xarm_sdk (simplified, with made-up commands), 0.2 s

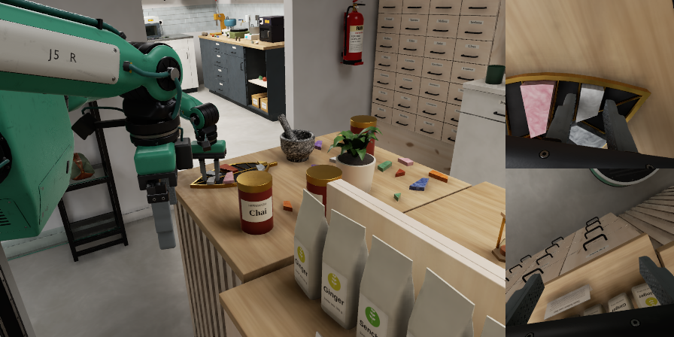R 393 -310 289, 0 0 -100, 0 100 0, 110. L 474 365 31, 0 0 -100, -97 24 0, 32. Base. Camera 450 -820 581, 13 90 -41, 99 -16 -5
right.set_servo_cartesian([392.6, -310.4, 289.2, 179.9, -0.1, -180.0])
right.set_gripper_position(850)
left.set_servo_cartesian([474.1, 365.1, 30.6, -179.9, 0.0, -103.8])
left.set_gripper_position(248)
base.move(0.0, 0.0, 0.0)

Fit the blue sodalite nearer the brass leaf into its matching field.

right.set_servo_cartesian([392.7, -310.5, 289.1, 179.9, -0.1, -180.0])
left.set_servo_cartesian([474.3, 363.3, 30.7, -179.8, 0.0, -103.8])
left.set_gripper_position(295)
